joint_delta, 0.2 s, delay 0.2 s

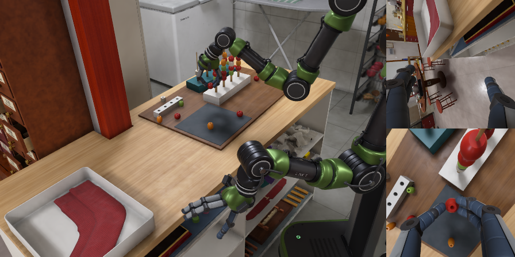R joints 20 14 113 5 -87 155, 548 -410 139, -1 -20 -98, -100 -3 2, 18, tips 0 -17 145, 12 18 146, -12 19 147. L joints 15 5 113 0 -104 0, 593 353 102, 78 20 -60, -58 -15 -80, 126, tips 0 75 145, 12 -74 147, -12 -74 147. Torso joints 636. Base. Camera 581 1011 861, 3 -83 -56, -100 0 -6

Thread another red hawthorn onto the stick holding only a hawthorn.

R575644452549397457485t500507498i500495499m500495498 L500499501500500500500 B500500500
